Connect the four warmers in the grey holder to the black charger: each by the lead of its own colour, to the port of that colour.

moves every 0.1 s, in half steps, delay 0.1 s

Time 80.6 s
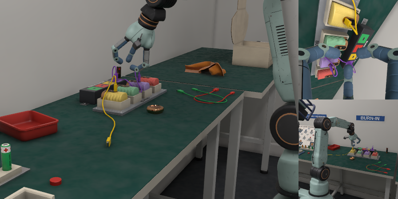C514 R484559577463589527429455554032t500476633i521512633m479512633e576487511

R490506434482524480500
R491506437482526480500
R491506437481526482500
R491506437480524483500
R491506440477524484500
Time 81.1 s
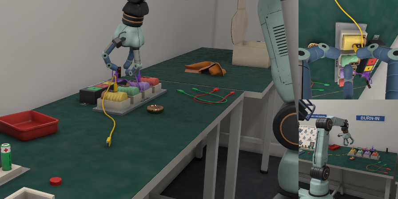C514 R482560558485597517438478575032t500476633i521512633m479512633e569489514

R491508440477524484500
R491508440478524487500
R491506440476524488500
R491506440475524487500
R489506439476524488500
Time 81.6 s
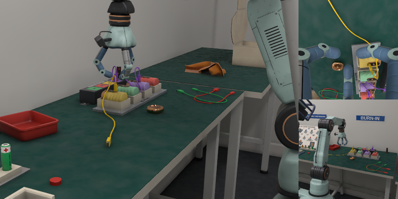C514 R480562541500600498456502590032t500476633i521512633m479512633e561493516

R489506439475524490500
R491506437474524492500
R491508440473524493500
R491508437475524494500
R491512433475524494500
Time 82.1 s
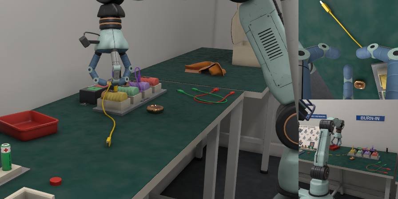C514 R478564524506596474478527594032t500476633i521512633m479512633e557495516

R491522433473522496500
R492532435475522497500
R492546438477522498500
R494558447478520499500
R494564459482516502500
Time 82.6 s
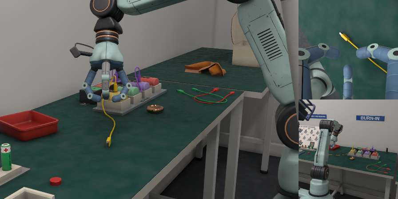C514 R475572505501588452498548588032t500476633i521512633m479512633e555495516

R497562473489510502500
R498554482494506501500
R499544487
R500526493
hold
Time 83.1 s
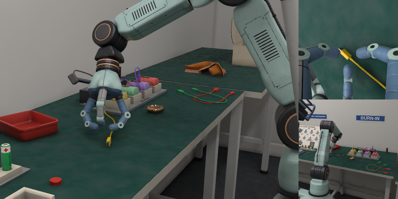C514 R474587499498584446504554584032t500476633i521512633m479512633e552497516

hold
hold
R507506500t500505500i496497500m505498500
R513512499
R513512499t500505500i495498500m505497500
